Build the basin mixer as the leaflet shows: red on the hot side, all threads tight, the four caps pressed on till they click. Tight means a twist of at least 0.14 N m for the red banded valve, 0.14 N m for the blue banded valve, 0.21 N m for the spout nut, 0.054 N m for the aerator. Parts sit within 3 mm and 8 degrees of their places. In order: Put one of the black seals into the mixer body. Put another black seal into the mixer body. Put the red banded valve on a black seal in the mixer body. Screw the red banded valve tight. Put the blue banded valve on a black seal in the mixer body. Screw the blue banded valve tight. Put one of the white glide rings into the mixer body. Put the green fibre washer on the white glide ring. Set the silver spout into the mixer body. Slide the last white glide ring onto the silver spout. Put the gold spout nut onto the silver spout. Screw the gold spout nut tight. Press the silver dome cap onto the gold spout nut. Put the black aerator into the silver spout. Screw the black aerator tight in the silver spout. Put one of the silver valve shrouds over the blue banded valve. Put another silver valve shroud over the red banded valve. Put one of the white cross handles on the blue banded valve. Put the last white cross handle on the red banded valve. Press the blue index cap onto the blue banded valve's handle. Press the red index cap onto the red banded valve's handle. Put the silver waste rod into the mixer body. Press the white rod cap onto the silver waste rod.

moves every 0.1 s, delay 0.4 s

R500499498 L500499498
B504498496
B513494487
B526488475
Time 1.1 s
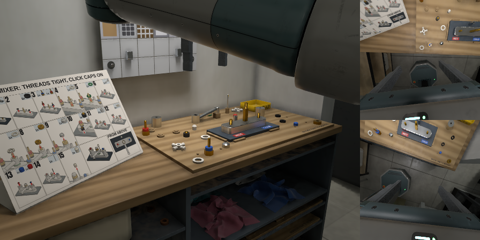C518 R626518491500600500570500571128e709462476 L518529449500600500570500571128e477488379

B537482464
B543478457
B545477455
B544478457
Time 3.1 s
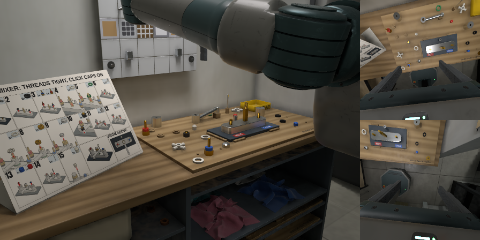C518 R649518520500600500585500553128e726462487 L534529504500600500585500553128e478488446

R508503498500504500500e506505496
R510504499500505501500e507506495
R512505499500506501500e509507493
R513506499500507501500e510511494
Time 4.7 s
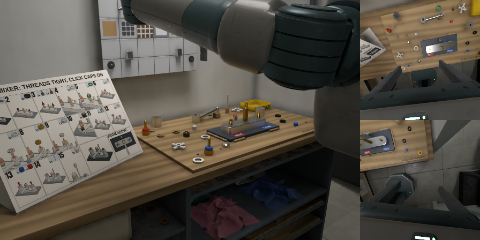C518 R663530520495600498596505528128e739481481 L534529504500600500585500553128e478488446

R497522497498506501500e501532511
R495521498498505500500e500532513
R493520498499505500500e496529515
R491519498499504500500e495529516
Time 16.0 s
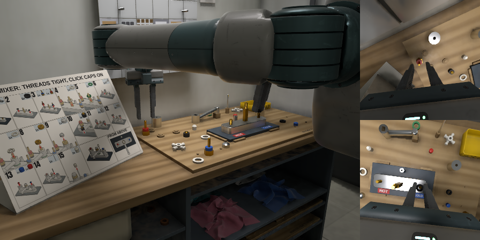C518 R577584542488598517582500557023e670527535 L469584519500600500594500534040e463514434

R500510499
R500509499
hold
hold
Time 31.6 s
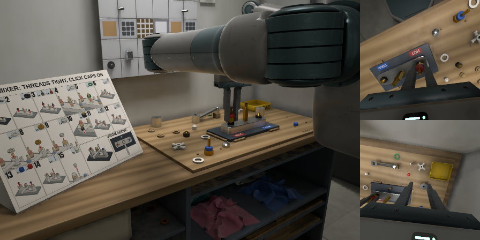C518 R575554588500600500582500558049e643503538 L547587519500600500406500466024e489519457

L500501499500573500500
L500501499500574500500
L500501499500574500500
L500501499500574500500
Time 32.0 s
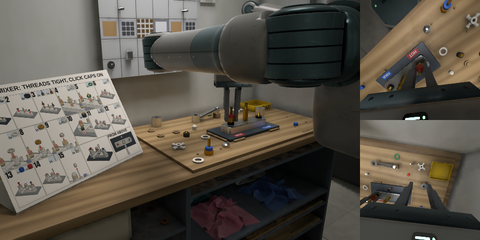C518 R575554588500600500582500558049e643503538 L547587519500600500400500501024e489519457

L500501499500574500500
L500501499500574500500
L500501499500574500500
L500501499500574500500
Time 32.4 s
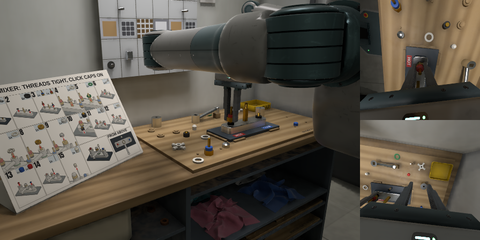C518 R575554588500600500582500558049e643503538 L547587519500600500431500573024e489518457

L500501499500574500500
L500501499500574500500
L500501499500574500500
L500501499500574500500
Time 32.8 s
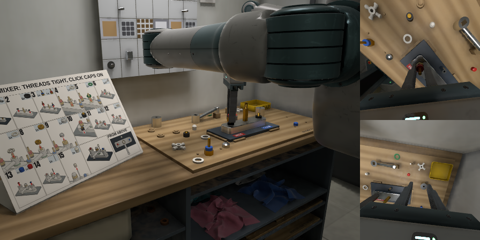C518 R575554588500600500582500558049e643503538 L548587519500600500506500600024e489517457

L500501499500574500500
L500501499500574500500
L500501499500574500500
L500501499500570500500
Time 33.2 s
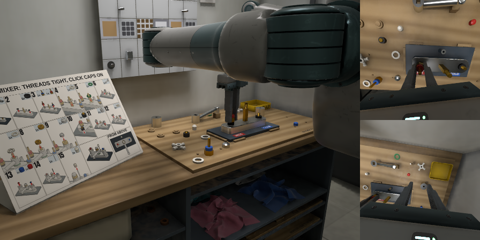C518 R575554588500600500582500558049e643503538 L547587519500600500576500565024e489516457

L500500499500551500500
L500500499500530500500
hold
hold
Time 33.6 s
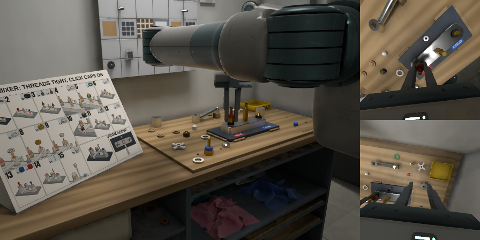C518 R575554588500600500582500558049e643503538 L547587519500600500599500489024e489515457

hold
hold
L500501499500500500515
L500501499500500500512
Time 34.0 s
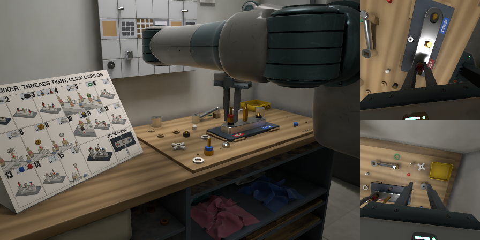C518 R575554588500600500582500558049e643503538 L547587519500600500585500447024e489515457

hold
hold
R500498498 L500498498500496500500
L500498498501476500500
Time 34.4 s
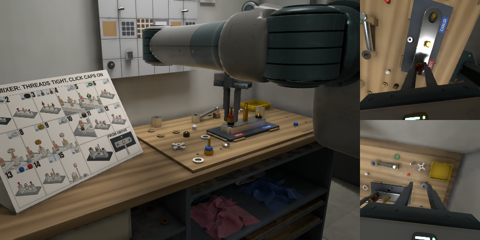C518 R575554588500600500582500558049e643503538 L547587519500600500585500447024e489515457

L499498498501454500500
L499499499500436500500
L500499499500428500500
L500499499500425500500
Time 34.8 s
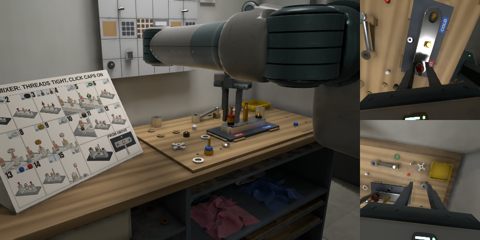C518 R575554588500600500582500558049e643503538 L547587519500600500585500447036e489515457

L500499499500424500500
L500499498500423500500
L500499498500423500500
L500499498500423500500
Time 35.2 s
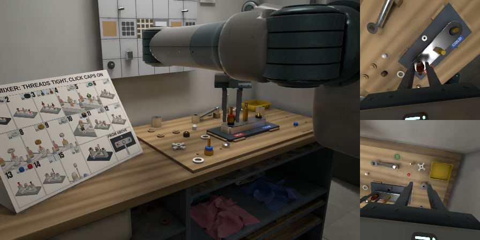C518 R575554588500600500582500558049e643503538 L547587519500600500600500504036e489515457

L500499499500423500500
L500499499501423500500
L500499499501423500500
L500499498501423500500
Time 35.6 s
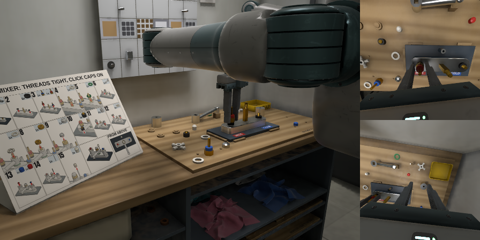C518 R575554588500600500582500558049e643503538 L547587519500600500555500583036e489516457

L499498498500423500500
L499498499500423500500
L500499499500423500500
L500499499501423500500
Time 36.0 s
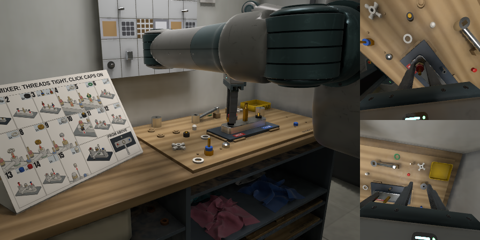C518 R575554588500600500582500558049e643503538 L548587519500600500474500596036e489517457

L500499499501423500500
L500498499501423500500
L500499498500423500500
L500499498500423500500
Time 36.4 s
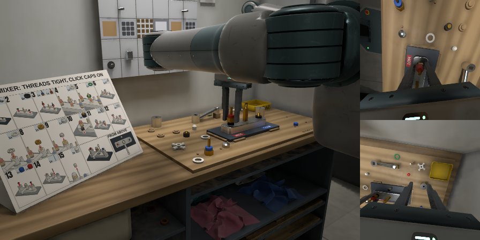C518 R575554588500600500582500558049e643503538 L547587519500600500415500553036e489518457

L500499498500423500500
L500499499500423500500
L500499499500424500500
L499499499500424500500
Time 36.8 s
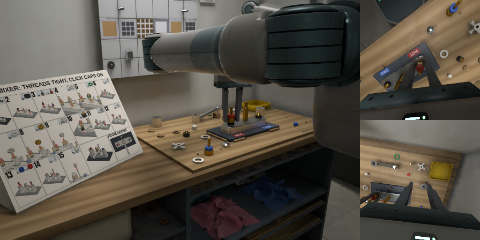C518 R575554588500600500582500558049e643503538 L547587519500600500404500471036e489520457

L499499499500427500500
L500499499500446500500
hold
L500499498
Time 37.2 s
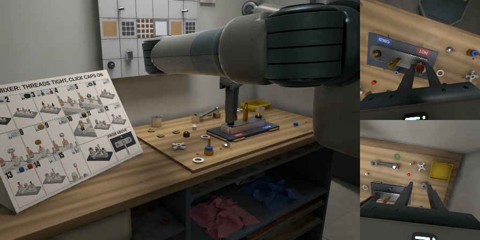C518 R575554588500600500582500558049e643503538 L548587519500600500468500405036e489522457

L500499498500496500464
hold
hold
hold
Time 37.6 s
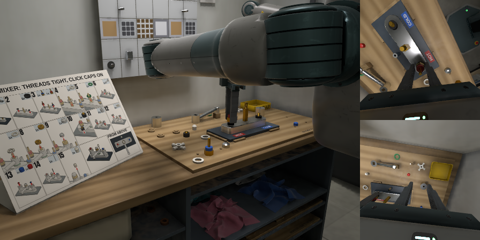C518 R575554588500600500582500558049e643503538 L548587520500600500522500402036e490523457

hold
hold
L499499499500523500500
L499499499500547500500
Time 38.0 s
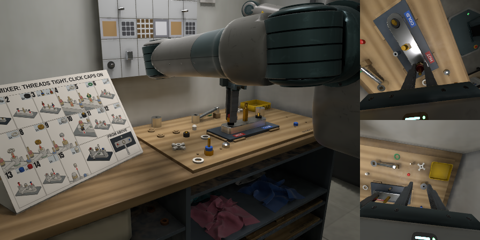C518 R575554588500600500582500558049e643503538 L548587519500600500525500403024e490523457

L499499499500566500500
L499499499500573500500
L499499499500575500500
L499499499500576500500
L499499499500577500500
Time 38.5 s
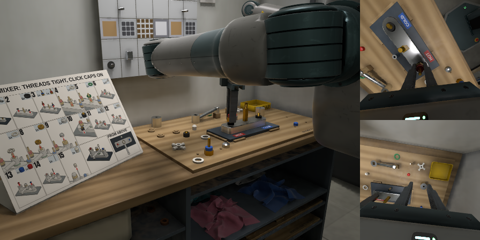C518 R576554588500600500582500558049e643503538 L548587519500600500496500400024e490522457

L499499499500577500500
L500499499500577500500
L500499500500577500500
L500499500500577500500
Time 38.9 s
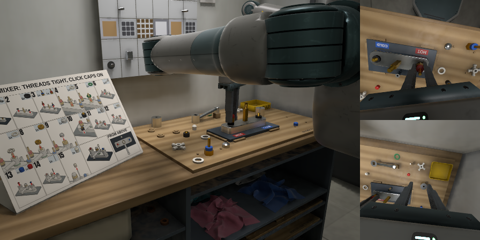C518 R575554588500600500582500558049e643503538 L548587519500600500424500435024e489520457

L500499500500577500500
L500499500500577500500
L500499499500577500500
L500499499500577500500
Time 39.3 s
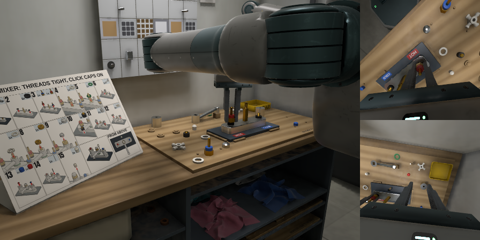C518 R575554588500600500582500558049e643503538 L547587519500600500400500504024e489519457

L500499499500577499500
L500499499500577499500
L500499499500577500500
L501499499500577500500
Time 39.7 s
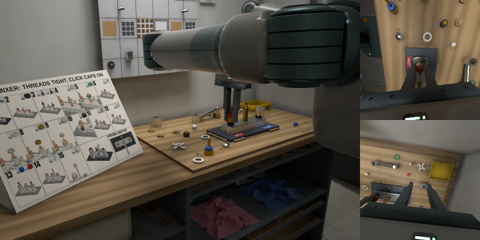C518 R575554588500600500582500558049e643503538 L547587519499600500437500578024e489518457

L501499499500577500500
L501499499500577500500
L500499499500577500500
L500499499500577500500
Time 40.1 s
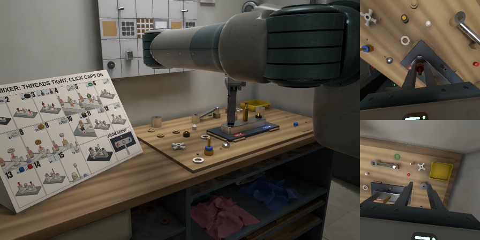C518 R575554588500600500582500558049e643503538 L547587519500600500527500596024e489516457

L500499498500577500500
L500499498500577500500
L500499498500573500500
L500499498500554500500
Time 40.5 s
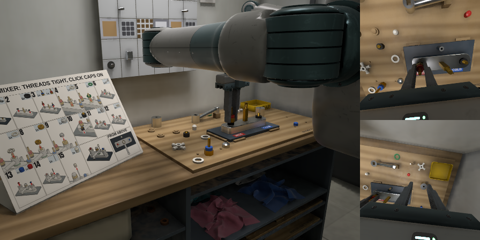C518 R575554588500600500582500558049e643503538 L547587519500600500590500543024e489516457

hold
hold
hold
hold
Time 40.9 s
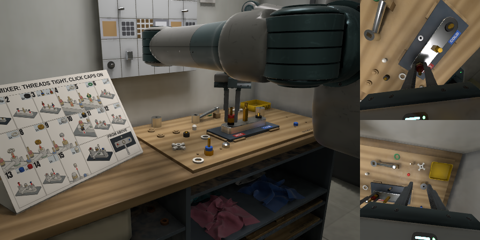C518 R576554588500600500582500558049e643503538 L547587519500600500596500471024e489515457

hold
L500499499500500500514
L500499498500500500512
hold
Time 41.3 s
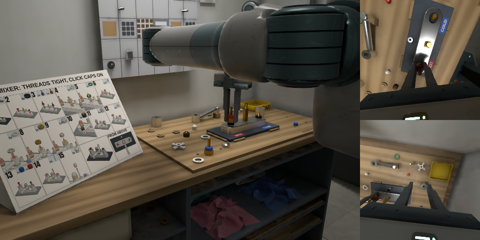C518 R576554588500600500582500558049e643503538 L548587519500600500585500447024e489515457

hold
L499499499500496500500
L499499499500477500500
L499499499500455500500
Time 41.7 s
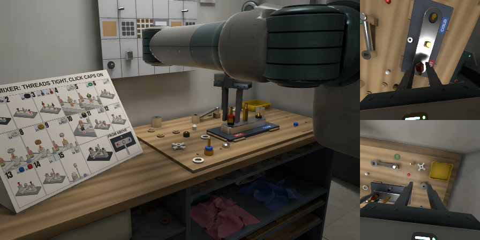C518 R575554588500600500582500558049e643503538 L548587519500600500585500447036e489515457

L500499499500437500500
L500499499500429500500
L500499499500426500500
L500499499500425500500
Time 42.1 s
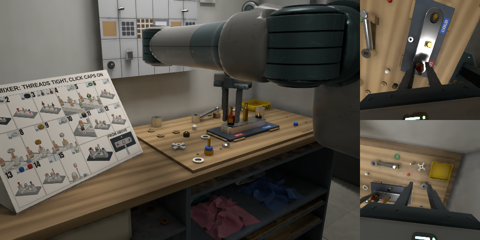C518 R575554588500600500582500558049e643503538 L547587519500600500591500458036e489515457

L500499498500424500500
L500499498500424500500
L500499498500424500500
L500499499500424500500
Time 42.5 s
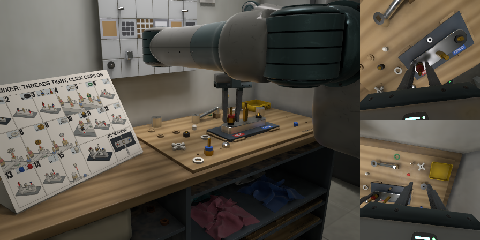C518 R575554588500600500582500558049e643503538 L547587520500600500594500533036e489516457

L500499499500424500500
L500499499501424500500
L500499498501424500500
L499499498501424500500
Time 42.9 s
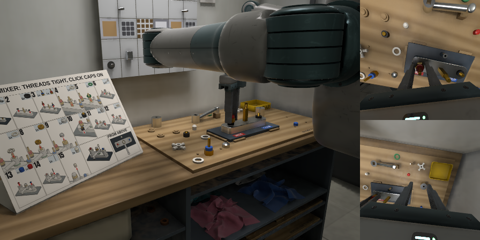C518 R575554588500600500582500558049e643503538 L548587519500600500538500592036e489517457

L499499498500424500500
L499499499500424500500
L500499499500424500500
L500499499501424500500
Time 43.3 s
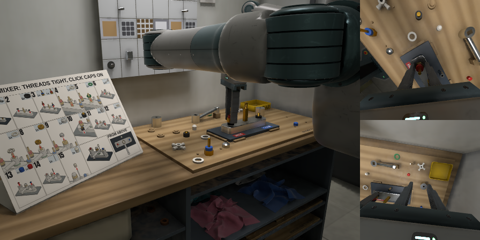C518 R575554588500600500582500558049e643503538 L548587519500600500457500590036e489518457

L500498499501424500500
L500499498501425500500
L500499498500425500500
L500499498500424500500
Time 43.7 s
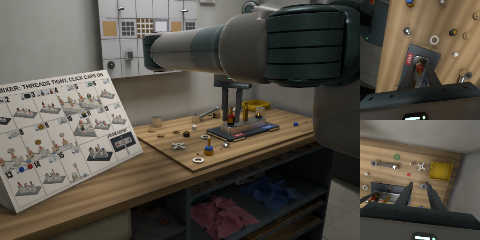C518 R575554588500600500582500558049e643503538 L547587519500600500404500528036e489519457

L500499499500424500500
L500499499500424500500
L499499499500424500500e501504500
L499499499500428500500
